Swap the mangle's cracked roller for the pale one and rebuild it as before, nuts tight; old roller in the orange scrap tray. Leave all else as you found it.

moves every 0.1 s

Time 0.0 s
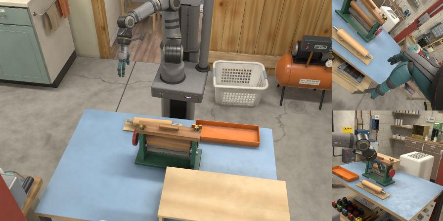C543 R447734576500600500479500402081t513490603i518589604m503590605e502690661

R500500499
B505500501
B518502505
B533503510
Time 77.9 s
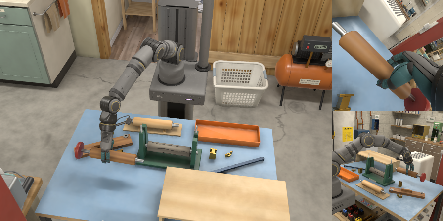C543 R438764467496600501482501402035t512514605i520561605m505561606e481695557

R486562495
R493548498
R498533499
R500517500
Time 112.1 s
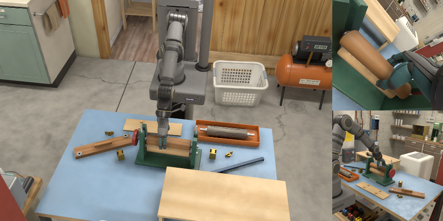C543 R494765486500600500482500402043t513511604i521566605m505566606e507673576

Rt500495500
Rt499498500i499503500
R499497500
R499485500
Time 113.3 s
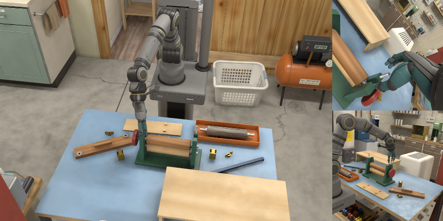C543 R470742486500600501508501400053t512507604i520572605m505572606e496672579

R432543498499479500500
R445559498499483500500
R459567499499487500500
R475563500
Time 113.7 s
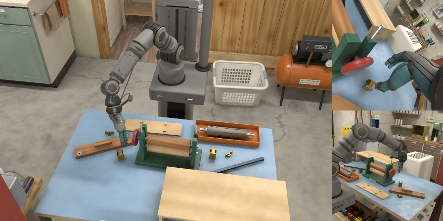C543 R450759485500600501530500404053t512507604i520572605m505572606e481683568

R487552500499496500500
R495533500
R498516500
hold
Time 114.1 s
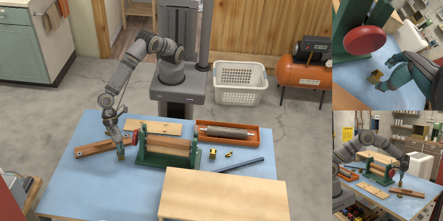C543 R446773485501600500533500406053t512507604i520572605m505572606e476689564

hold
hold
R500507500t500503500i500498500m500497500
R500515500t500506500i500495500m500495500e500506495
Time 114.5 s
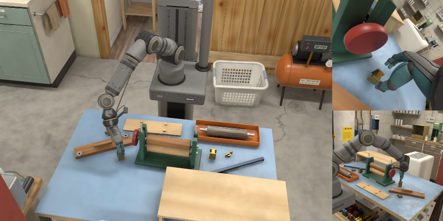C543 R446773485500600500533500406052t512507604i520571605m505571606e476690564

R500520500m500495500
R500518500t500501500i500499500m500499500
R500512500t500506500i500498500m500497499
R500506500t500501500m500498500
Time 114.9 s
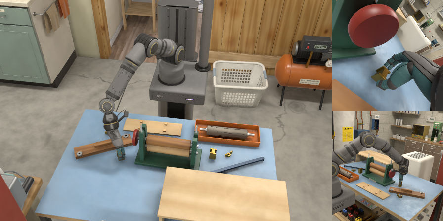C543 R446780485500600500533500406041t513513605i520567605m505567605e475692562

Rt500505499i500497499m500496499
Rt500499500i500499500m500499500
hold
Rm500501500
Rt500504500i500495500m500496500
hold
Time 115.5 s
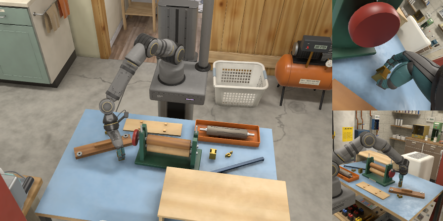C543 R446780485500600500533500406036t513515604i520563605m505563605e475692562

Rt500505500i500495500m500496500
Rt500504500i500495500m500496500
Rt500504500i500495500m500496500
Rt500504500i500495500m500496500
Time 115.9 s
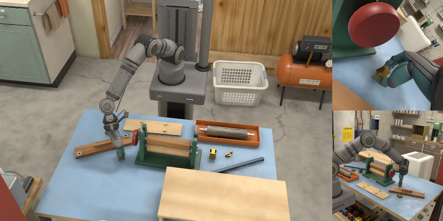C543 R446780485500600500533500406028t513519605i520559606m505559605e475692562

Rt500501500i500499500m500501500
Rt500505499i500497499m500498499
Rt501511497i500495498m500496498
Rt501514496i499493498m500494498
hold
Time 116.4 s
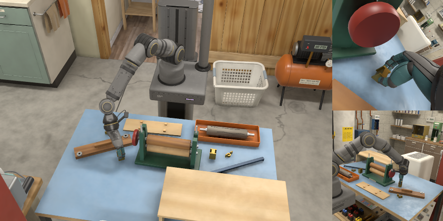C543 R446780485500600500533500406025t513521604i520558605m506558605e475693562

Ri499492498m500493498
Rt501512497
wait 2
R500489500
R500477501500499501500
R502457501500497501500
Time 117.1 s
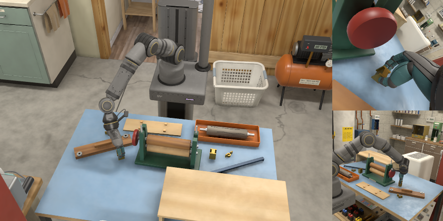C543 R446777485500600500533500406025t513521604i520557605m506558605e476691563

R506440502500494500500
R511427502500488500500
R517421504501481500500
R523420506501473500500
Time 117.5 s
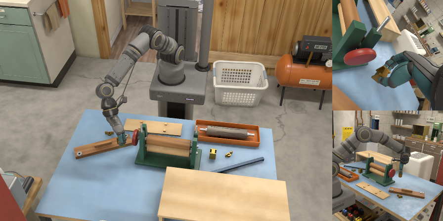C543 R450755485500600499544500410025t513521604i520557605m506558605e480684568

R529422507501467500500
R533429508501462500500
R536439509501459500500
R536454509501457499500
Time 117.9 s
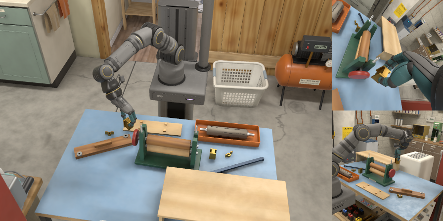C543 R460731488499600500576501435025t513521604i520557605m506558605e481683568

R536469509501458499500
R530493507501464499500
R524514506501472499500
R514530504501483499500
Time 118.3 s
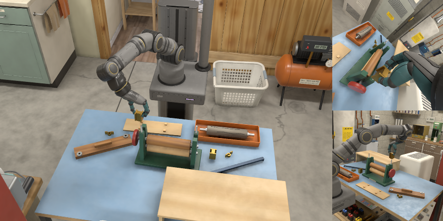C543 R471726490499600500596501473025t513521604i520557605m506558605e480688563

R507535502
R502526501500497500500
Rt502513497
R500504500
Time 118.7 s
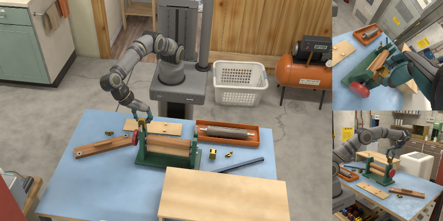C543 R472735491499600501598501480025t513521604i520557605m506558605e480688563

hold
hold
hold
R500500500
R500502500500499500500
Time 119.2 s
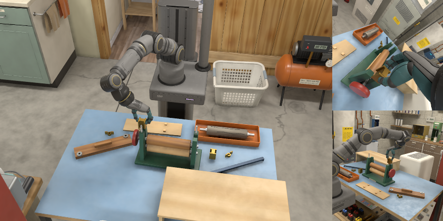C543 R472736491499600501598501480025t513521604i520557605m506558605e480688563

R500506500
R500510500
R500512500
R500514500
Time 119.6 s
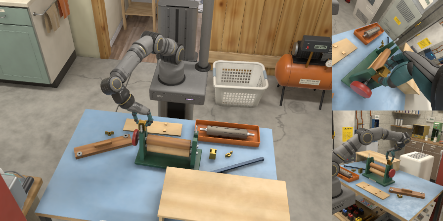C543 R473740491499600501598501481025t513521604i520557605m506558605e480689562

R500519500
R500524501e502502497
R500525500e502502497
R500523500e501503497
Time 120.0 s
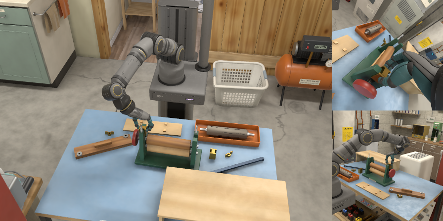C543 R473747490499600501598501481025t513521604i520557605m506558605e481689562

R499517500e500502498
R499511501e500502499
hold
hold
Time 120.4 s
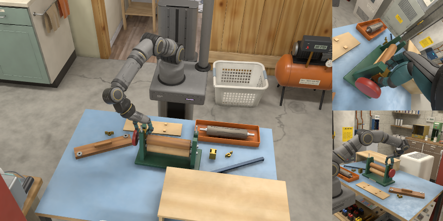C543 R473751491499600501598501481025t513520604i520557605m506557605e481690561

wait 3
R500500500t501510498i499495499m499496499
Rt500503500i500498500m500499500
Rt500499500i500501500m500501500
Rt500499500i500501500
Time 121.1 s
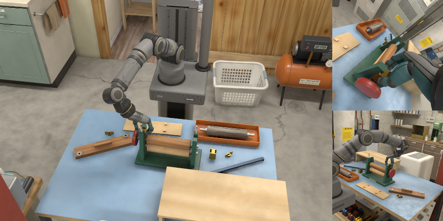C543 R473751491499600501598501481027t513519605i520558605m506558605e481690561

Rt500499500i500502500m500502500
Rt500498500i500503500m500503500
Rt500495500i500506500m500506500
Rt500495500
Ri500504500m500504500
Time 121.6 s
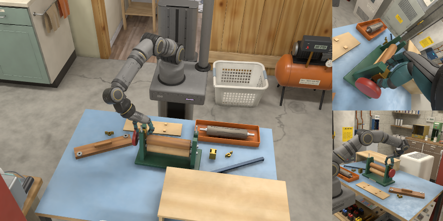C543 R473751491499600501598501481035t513516605i520563605m506563605e481690561

hold
R500497500
R500486500
R502472500500502500500
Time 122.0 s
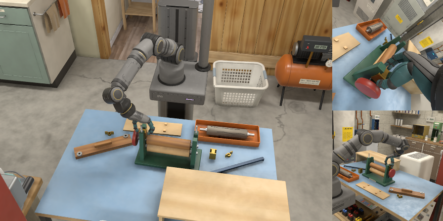C543 R473750491499600501598501481040t513513605i520565605m506565605e481690561

R513459500500509500500
R528453499500517500500
R547455498500528500500
R560462497499536499500
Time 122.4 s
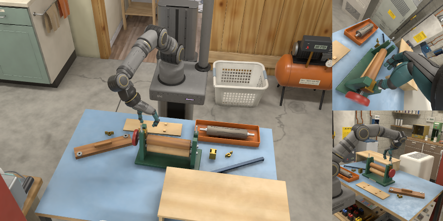C543 R480736490499600501594501465040t513513605i520565605m506565605e486682567

R567472497499541499500
R570480497499542499500
R570489497500543500500
R570497497500543500500
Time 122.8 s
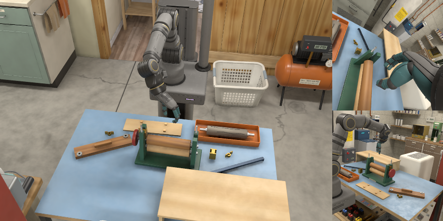C543 R504729489499600501566501425040t513513605i520565605m506565605e499670582

R569505497500543500500
R568512496499542499500
R568524496498541499500
R567535495498540499500
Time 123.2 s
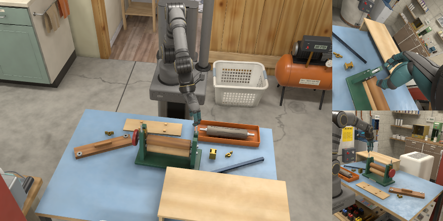C543 R527732488500600502523502403040t513513605i520565605m506565605e507668588

R560550496498536500500
R550562496498530500500
R535571497498522500500
R522575498499515500500
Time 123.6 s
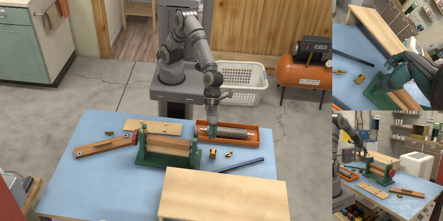C543 R545751487500600500486500401040t513513605i520565605m506566605e520673581

R511568499
R504556500
R500536500
hold
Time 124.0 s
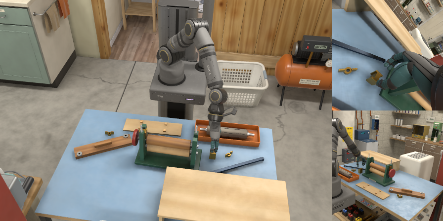C543 R548771487500600500480500402040t513513605i520565605m506566605e530680574

hold
hold
hold
R498507500
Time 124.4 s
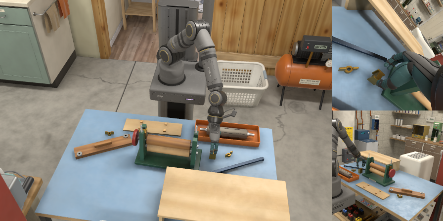C543 R548773487500600500480500402040t513513605i520565605m506566605e530681574

R498514500499501501500
R498519500
R499518500
R498512500500500500500
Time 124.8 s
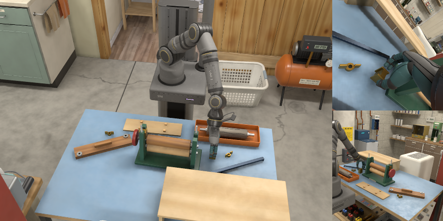C543 R548778487500600499479499402040t513513605i520565605m506566605e533684573

hold
hold
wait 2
Rt500506500i500495500m500496500
hold
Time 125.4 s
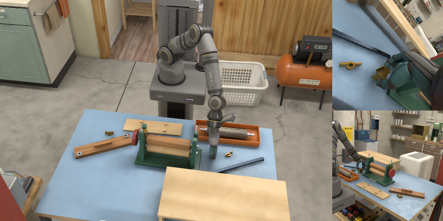C543 R548780487499600499479499402038t513514605i520564605m506565605e534684572

Rt500506500i500495500m500496500
Rt500505500i500495500m500496500
Rt500504500i500495500m500496500
Rt500499500i500495500m500496500
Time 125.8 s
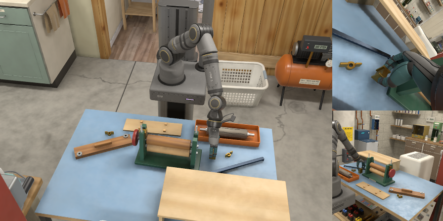C543 R548780487500600499479499402027t513520605i520559606m506560605e534684572

Ri499500500m500496501
Rt500506499i499498499m500499500
Rt501513497i499496499m499498499
Rt501517496i500493499m499496498
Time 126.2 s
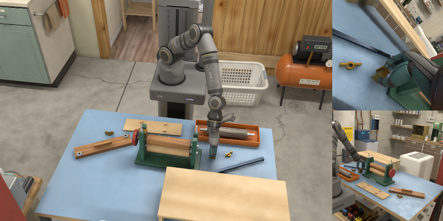C543 R548780487500600499479499402026t513520605i520558605m506558605e534684572

Rt501515496i500493498
Ri499492498m500494498
hold
hold
R499490500
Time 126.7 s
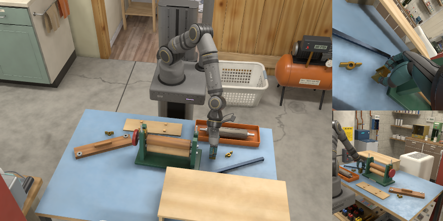C543 R548780487500600500479499402025t513521604i520558605m505558605e534684572

R499480500
R498462499500496500500
R495447499500491500500
R490435497500482499500
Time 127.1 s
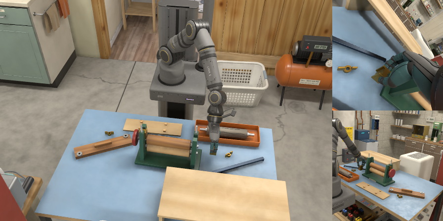C543 R548770487499600499483499401025t513521604i520558605m505558605e528679575

R485429496500473499500
R482430495500465499500
R480433494500461500500
R480438494499459500500
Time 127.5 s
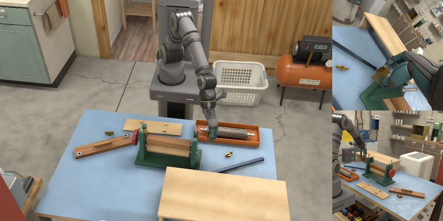C543 R542747485500600500518500402025t513521604i520558605m505558605e511672580

R480443494499459499500
R481449494499459498500
R481455493500459498500
R481461493500459498500
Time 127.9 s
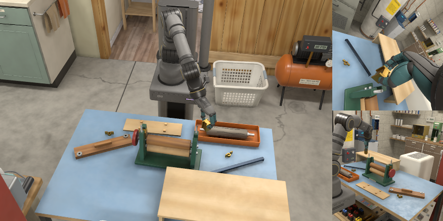C543 R536730483500600499560500420025t513521604i520558605m505558605e501672578

R481468493500459498500
R480479494500459498500
R480491494500461499500
R482512495500466499500
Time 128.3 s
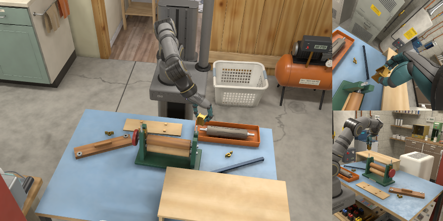C543 R530722481501600500590499457025t513521604i520558605m505558605e494679568

R486529496500473499500
R491538498500482499500
R495536499
R498525500
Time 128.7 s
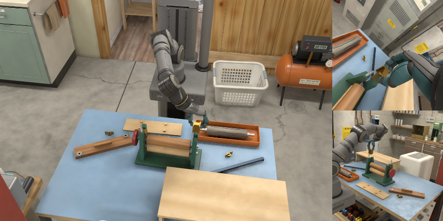C543 R527732480502600500598498480025t513521604i520558605m505558605e491687560

R499512500500499500500
hold
hold
hold
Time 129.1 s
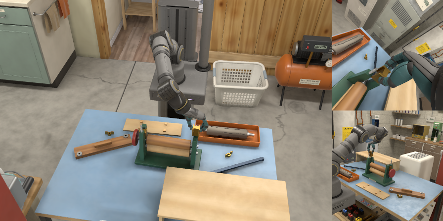C543 R526736480502600500598498481025t513521604i520558605m505558605e491687560

R500504501
R500509501
R500513501m500493497
R499514500
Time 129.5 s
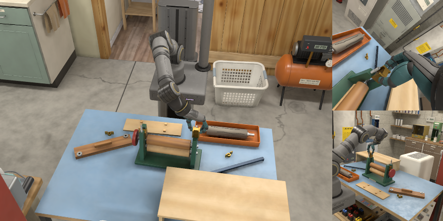C543 R527739480502600500598498481024t513521604i520558605m506558605e490687560

R499519500
R498526500
R499528500
R499525500
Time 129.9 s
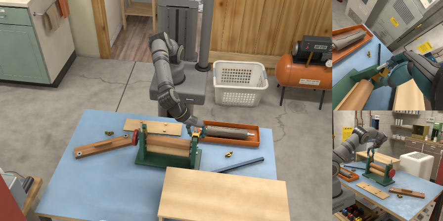C543 R526747480502600500598498481024t513521604i520558605m506558605e489689559

R499518500
R500511500
R500505500
Rt500513497
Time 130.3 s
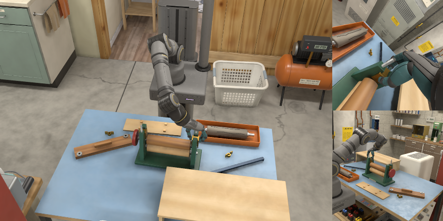C543 R527751480502600500598498481025t513521604i520558605m506558605e489690558

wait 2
Rt500507499i500496499m500497499
Rt500501500i500501500m500500501
Rt500499500m500501500
Rt500499500i500502500m500502500
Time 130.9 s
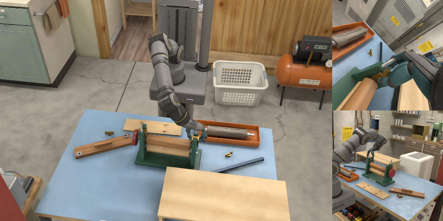C543 R527751480502600500598498481027t513520605i520559605m506559605e489690558

Rt500498500i500502500m500502500
Rt500498500i500503500m500503500
Rt500496500i500504500m500504500
hold
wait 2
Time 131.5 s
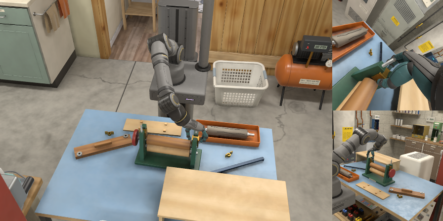C543 R527751480502600500598498481036t513515605i520564605m506564605e489690558

R499492501
R499479501
R502463500500502500500
R507449499500505500500
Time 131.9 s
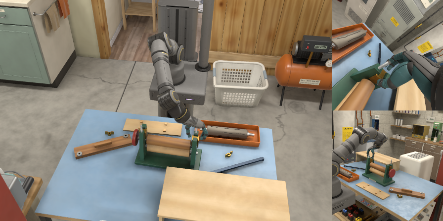C543 R527746480502600500598498481037t513515605i520564605m506564605e490688559

R517451497500512500500
R529465496500520501500
R542490494500528501500
R552515492500534501500
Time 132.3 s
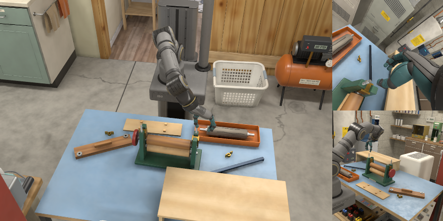C543 R533733479501600500594499466037t513515605i520564605m506564605e495683563

R557535491500538500500
R557549491500538500500
R555557492499537500500
R552562492499535500500
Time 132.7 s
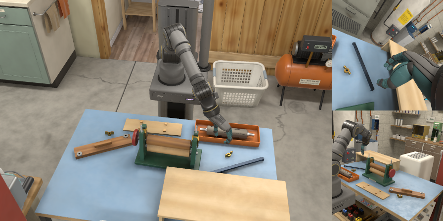C543 R554748476500600501568501426037t513515605i520564605m506564605e507682564

R548565493499532500500
R543567494499529500500
R534563495499523501500
R523555497498515501500
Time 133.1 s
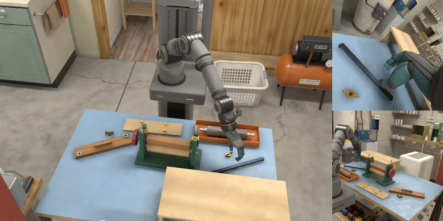C543 R568767474501600501541501409037t513515605i520564605m506564605e526690561

R512540498498508501500
R504523500
hold
R499503500500501500500
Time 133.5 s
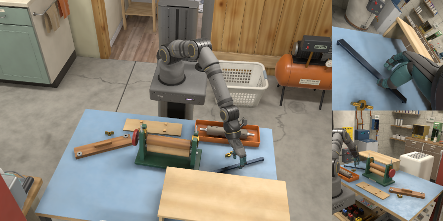C543 R572780473500600500532500405037t513515605i520564605m506564605e533696560

hold
hold
R499506500t500504500i500497500m499498500
R499513501500500499500t500506500i500495500m499495500
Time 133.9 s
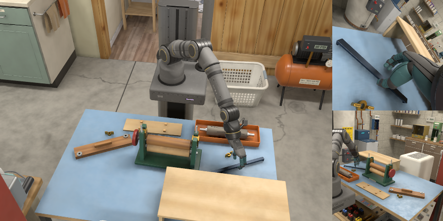C543 R573780473500600500531500405036t513516605i520563605m506564605e533696560

R499517500t500505500i500495500
R499517500t500501500i500499500m501500500
R499511500t500505499i500497500m500498500
Rt500501500i500499500
